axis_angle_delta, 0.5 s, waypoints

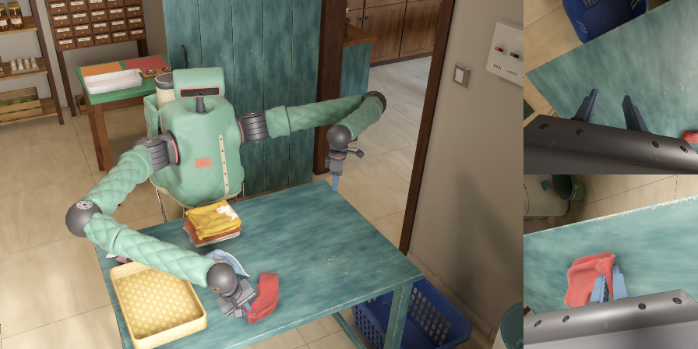R 891 -219 17, 0 40 -92, 0 -92 -40, 9. L 594 324 161, 0 0 -100, 76 -65 0, 44. Base. Camera 1937 -736 1282, -74 40 -54, 48 87 -1

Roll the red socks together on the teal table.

right position: 0.0 0.2 0.6; rotation: -1.00 0.00 0.08 8.1; gripper: 0.8
left position: 0.0 0.0 0.0
base: 0.0 0.0 0.0
